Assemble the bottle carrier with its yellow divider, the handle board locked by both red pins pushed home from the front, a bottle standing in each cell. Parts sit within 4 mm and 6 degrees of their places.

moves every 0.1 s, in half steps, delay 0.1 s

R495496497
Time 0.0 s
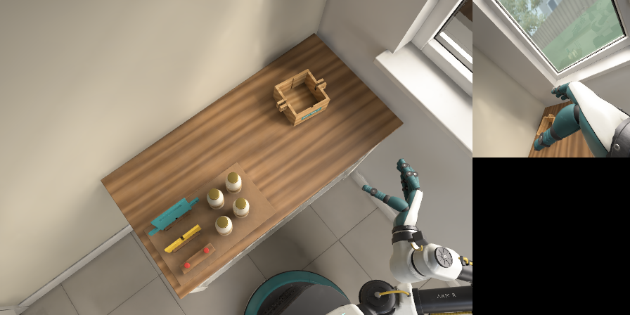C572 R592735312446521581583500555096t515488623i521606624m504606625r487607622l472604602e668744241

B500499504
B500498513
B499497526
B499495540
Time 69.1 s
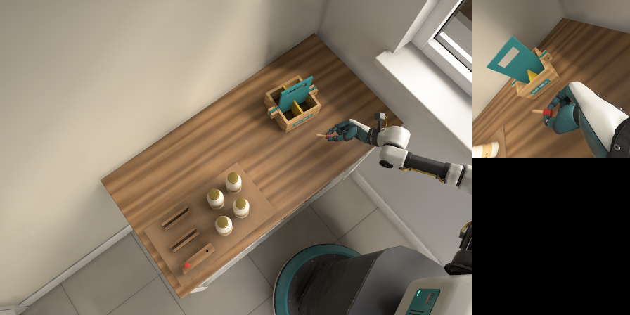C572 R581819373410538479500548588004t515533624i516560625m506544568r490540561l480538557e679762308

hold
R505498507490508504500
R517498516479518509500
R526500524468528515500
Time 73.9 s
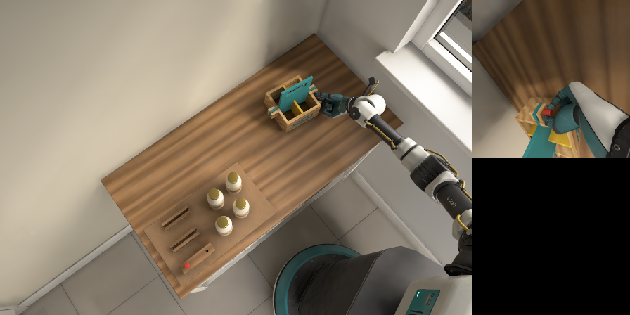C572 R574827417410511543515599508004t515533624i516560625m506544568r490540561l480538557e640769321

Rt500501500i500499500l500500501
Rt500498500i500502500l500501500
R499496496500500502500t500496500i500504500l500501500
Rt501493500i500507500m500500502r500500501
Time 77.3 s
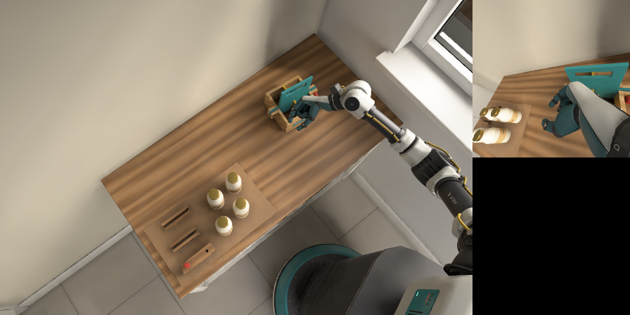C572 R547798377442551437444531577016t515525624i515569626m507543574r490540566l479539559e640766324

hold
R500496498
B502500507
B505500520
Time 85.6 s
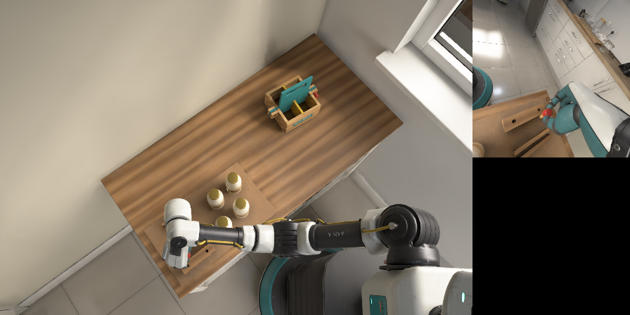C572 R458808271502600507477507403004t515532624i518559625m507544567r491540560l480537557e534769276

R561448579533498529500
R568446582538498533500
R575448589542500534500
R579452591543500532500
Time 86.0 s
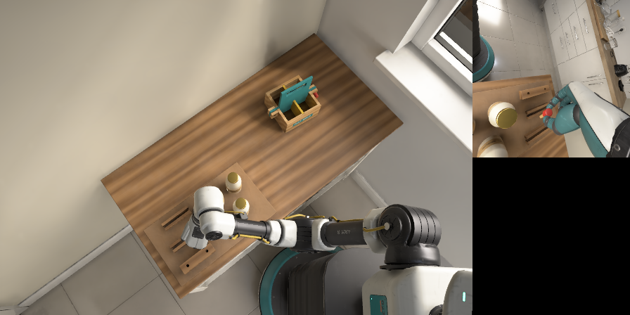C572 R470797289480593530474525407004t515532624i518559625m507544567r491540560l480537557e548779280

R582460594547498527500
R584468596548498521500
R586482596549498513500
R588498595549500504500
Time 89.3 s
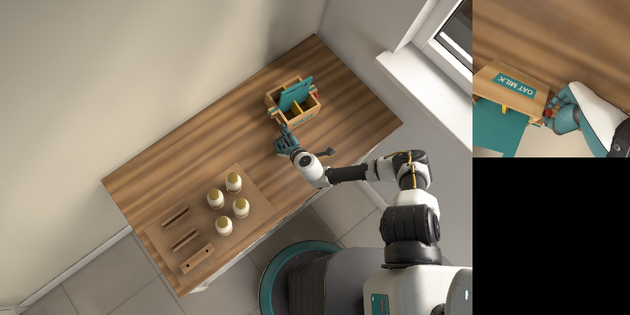C572 R539828385462499593490599497004t515532624i518559625m507544567r491540560l480537557e624766325

R491496507
hold
hold
R500498498
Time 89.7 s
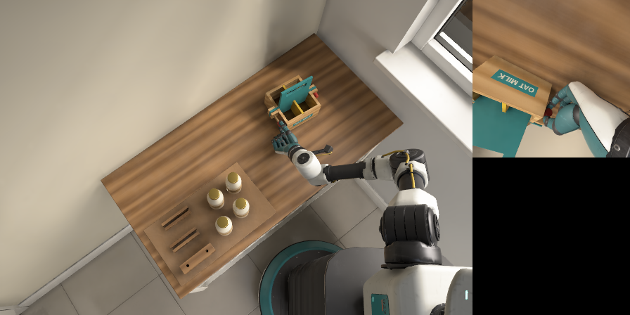C572 R538828387462499592490599497004t515532624i518559625m507544567r491540560l480537557e622766326

hold
hold
hold
R496498499
R494500499
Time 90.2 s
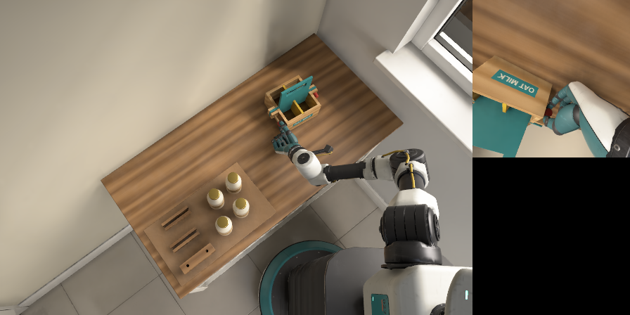C572 R538828387462499592490599497004t515532624i518559625m507544567r491540560l480537557e622767326

hold
hold
hold
R493496507
R488496516
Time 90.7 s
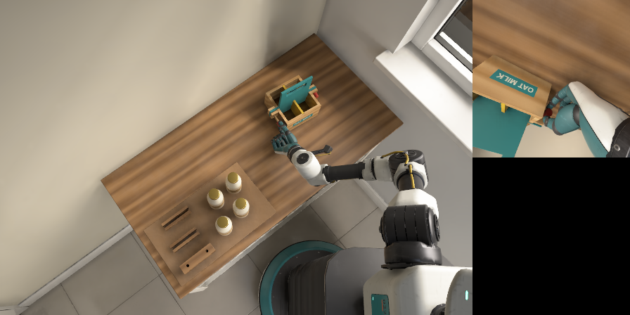C572 R537828387462499593490599497004t515532624i518559625m507544567r491540560l480537557e621767326

R483496523
R485498523
R487498518
R490498514
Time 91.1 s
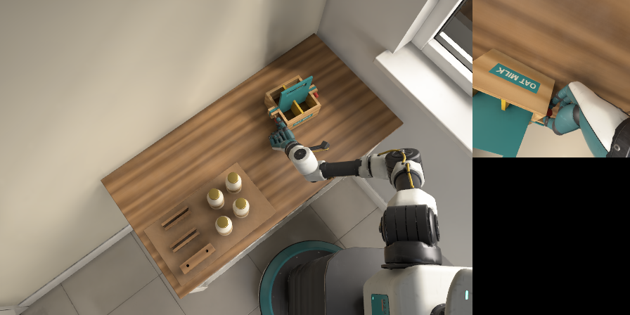C572 R535828392462499593490599497004t515532624i518558625m507544567r491540560l480537557e618767327

hold
hold
hold
R496498501502500498500t502513496i501488495l500499501
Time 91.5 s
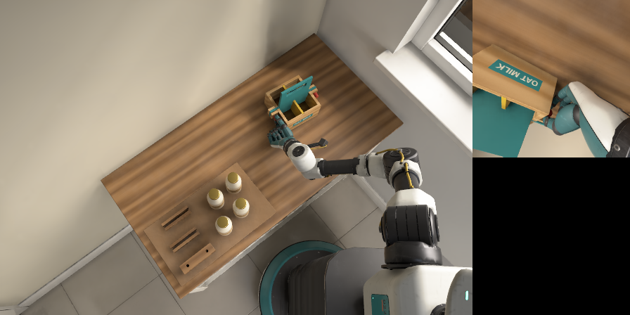C572 R534828393462499593490599497004t515532624i518558625m507544567r491540560l480537557e618767327

Rt500504499i500496499
R498498498502500498500t500499500i500501500l500501500
Rt500497500i500503500l500501499
Rt500496500i500505500
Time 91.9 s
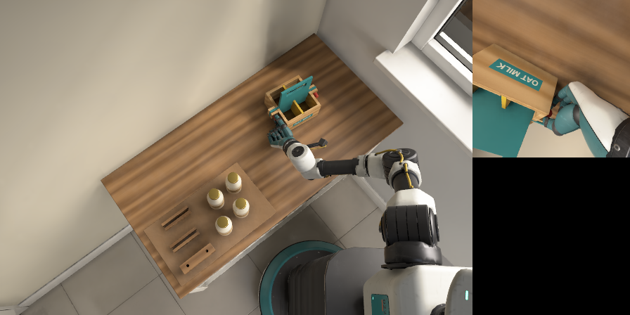C572 R534828393462498592491600498008t515529624i518560625m507544567r491540559l479538557e617768327

Rt500494500i499509500m500500503r500500502l500501501
Rt500496500i498507500m500500505l500501502
Rt500499500m500500506r499501504l500501503
Ri498501500r499501504l500500501
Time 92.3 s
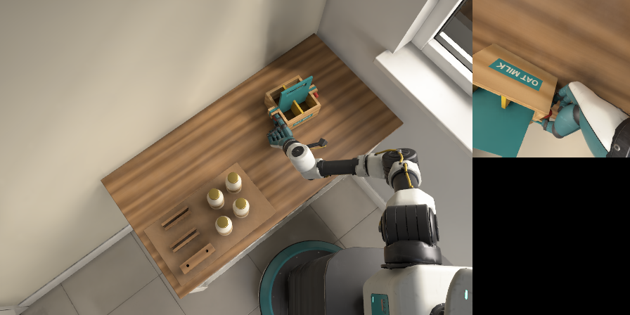C572 R534828393462498592491600498016t515524624i516568625m507544571r491540561l479538558e617768327

Rl500501501
Rr500500502
R502496486m499500501r500500502
R510496462
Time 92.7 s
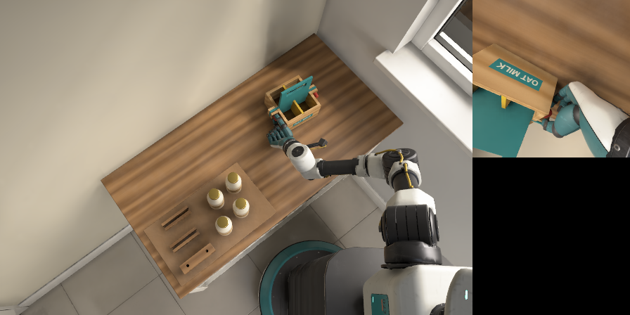C572 R534828393462498592491600498016t515525624i515568625m507544573r490541565l478539559e617768327

R508492438498502500500
R496484424493504505500
R474472411485506510500
R454464400478510516500
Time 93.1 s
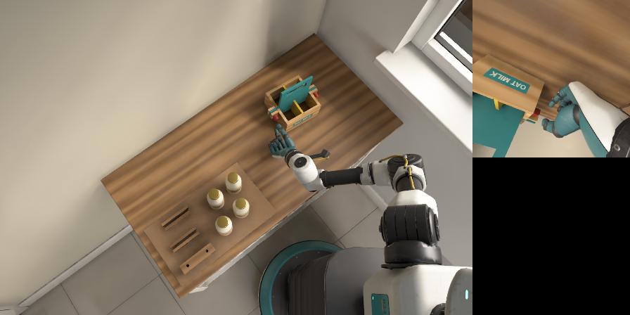C572 R534826380464501593489599495016t515525624i515568625m506543574r490541566l478539559e621769323

R441458398472512517500
R439456398470514517500
R447458409470512515500
R459468432475510510500
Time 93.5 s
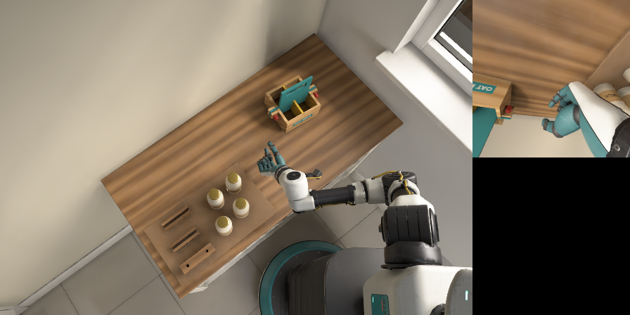C572 R522818357471518594475593475016t515525624i515568625m506543574r490541566l478539559e616780310

R473480458485506504500
hold
R497496494
hold
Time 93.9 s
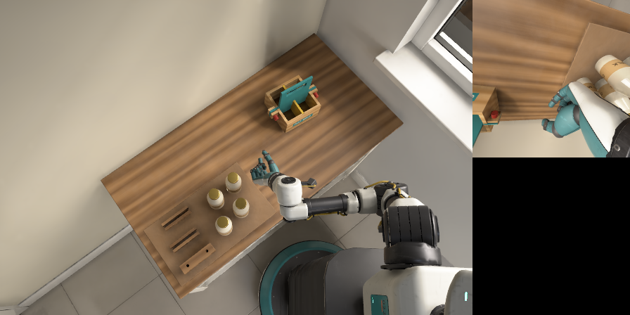C572 R519816352473524593472591469016t515525624i515568625m506543574r490541566l478539559e613782307

R500498498500500502500
R498498498
R498498498500500500500
hold
Rt500496501i500506501m500500504
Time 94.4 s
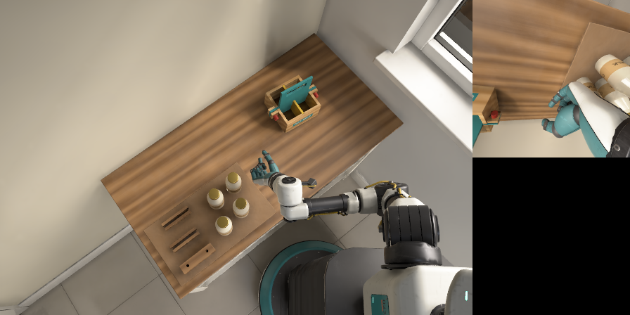C572 R519816352473524593472591469016t515525624i515568625m506543574r490541566l478539559e613782307

Rt500485502i501516502m499504521
Rt500472501i504528501m499525543
Rt500468498i506527499m499548545
Rt500476497i505520497m501558529
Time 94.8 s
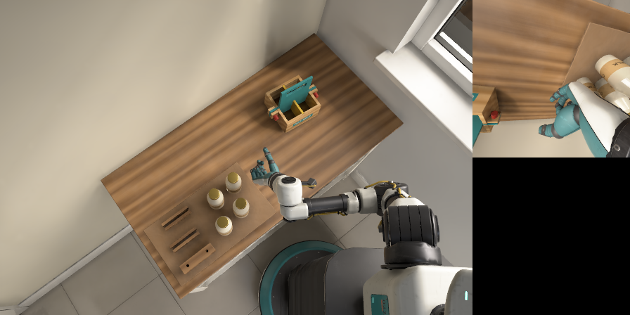C572 R519816352473524593472591469064t515500626i519595627m505564616r490541566l478539559e613782307

Ri505511497m501540509
Rm501520500
hold
hold
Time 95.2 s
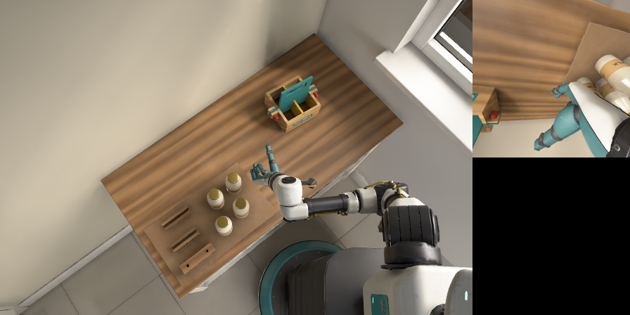C572 R519816352473524593472591469096t515488623i523605625m506605625r490541566l478539559e613782307

B497497497
B491492491
B485486485
B480480480
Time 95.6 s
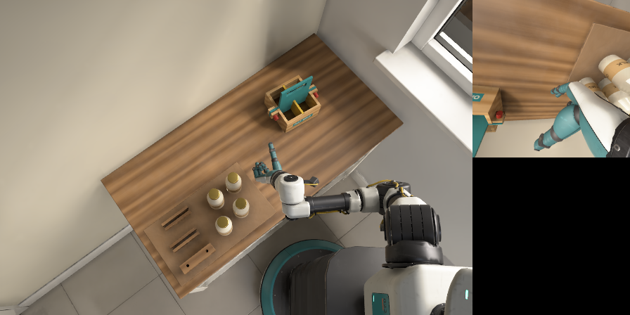C572 R523816355475524594471591470096t515488623i523605625m506606625r490541566l478539559e616782308

B475476476
B472474473
B471473472
B472473472
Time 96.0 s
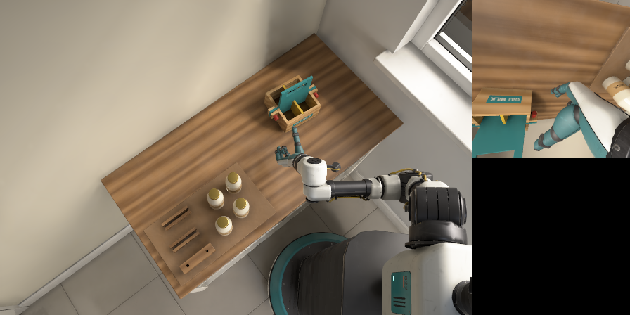C572 R548816372483524596469591472096t515488623i523605625m506606625r490541566l478539559e637782317

B474475473
B477478476
B481482481
B487487487
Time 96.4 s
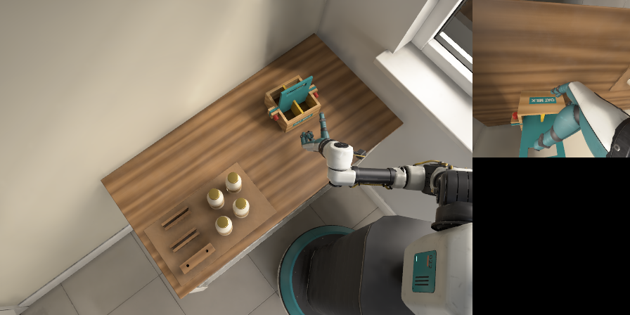C572 R570816384490524597466591474096t515488623i523605625m506606625r490541566l478539559e653782322

B493493493
hold
hold
hold
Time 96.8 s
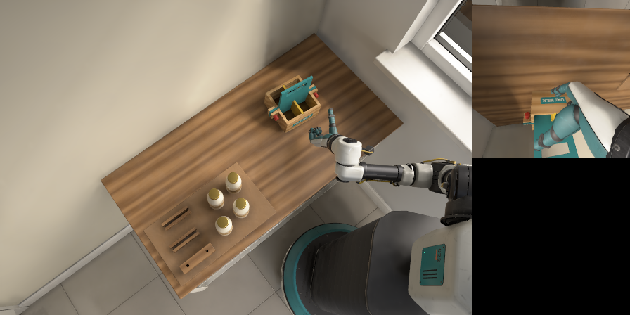C572 R573816385491524597466591475096t515488623i523605625m506606625r490541566l478539559e656783323

hold
hold
hold
hold
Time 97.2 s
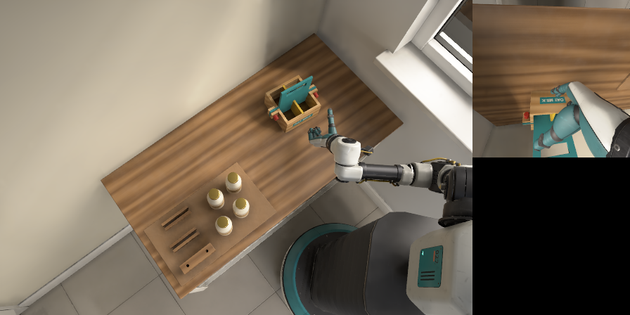C572 R573816385491524597466591475096t515488623i523605625m506606625r490541566l478539559e657782323

hold
hold
hold
hold
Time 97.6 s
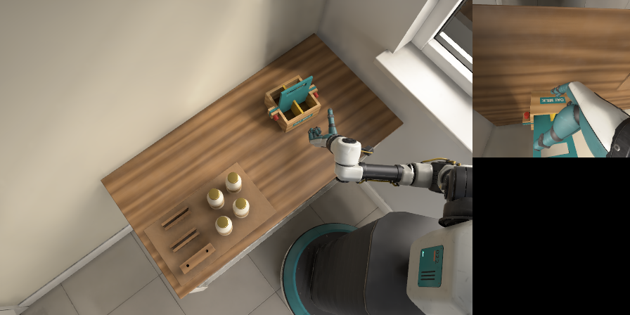C572 R573816385491524597466591475096t515488623i523605625m506606625r490541566l478539559e657782323

hold
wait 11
R477486483491504506500t500506501i500496501m500495500
R452474467481508511500t500516502i500487501m500487501
R423460449470512515500t500516501m500487500
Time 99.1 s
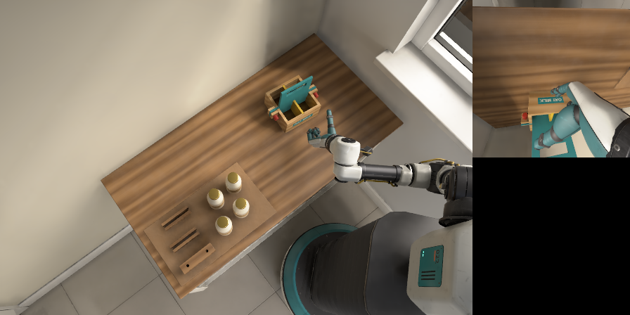C572 R569814382492529595462587470091t515494624i523599626m506601625r490541566l478539559e652784322

R407454438460512516500t500513500m500488500
R398448431454514517500t500503500i500493499m500495500
R398448429452514516500t500503500i500497500m500495500
R398448431454514513500i500496500m500496500
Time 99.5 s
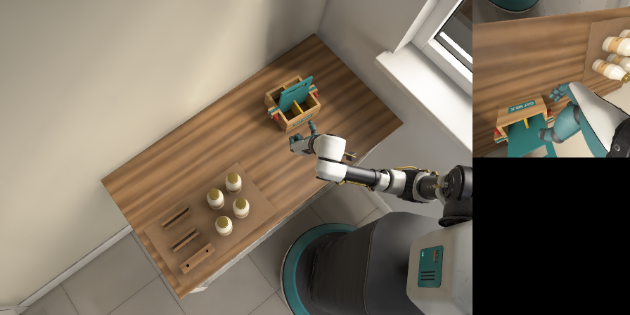C572 R549805368496556583449570450069t515505625i523588626m506589625r490541566l478539559e628789317

R398448431453516511500t500504500i500501500m500499500
R398448429453516511500t500509500i500498500m500498500r500500498l501500499
R398452429454514513500t500502500i500499500r500499500l501500500
R398458429454512513500t500507500i500495500m500494500r500500499l500500499
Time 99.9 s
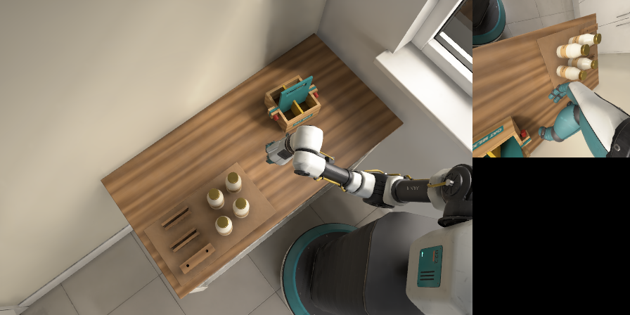C572 R531797355498577564439550438061t515511625i523587626m506587625r490541565l479539559e608787315

R398464429455512511500t500495500i500499500m501500500r500500501l500500501
R398472429457512507500
R393482428456512505500
R390494430458514503500m500501500
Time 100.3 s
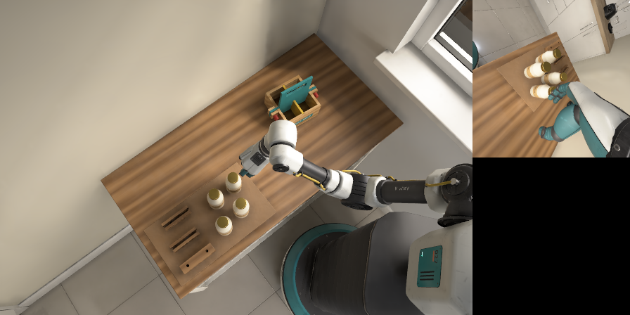C572 R506791337498595532431522432063t515508625i523586626m507586625r490540566l479539560e584777311

R392508434460516502500
R395520436464516502500
R404528440470516503500
R423526449478514501500
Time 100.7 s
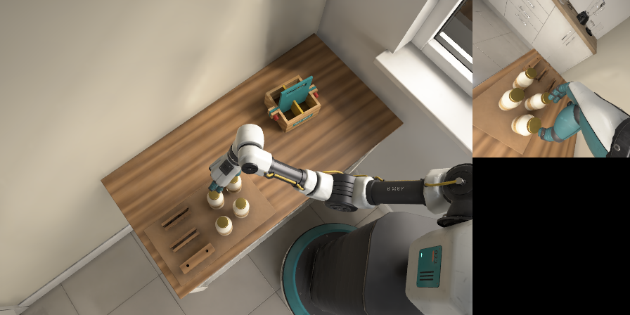C572 R485795323501600507423505436064t515507625i523586626m507586625r490540566l479539560e571767308

R446522464484512502500
R473512480
hold
R502500500
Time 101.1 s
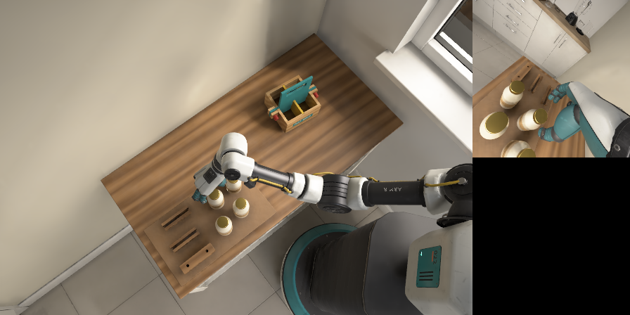C572 R477798318501600500420500440064t515507625i523586626m507586625r490540566l479539560e567763307

hold
hold
R502498498
hold
R506496497
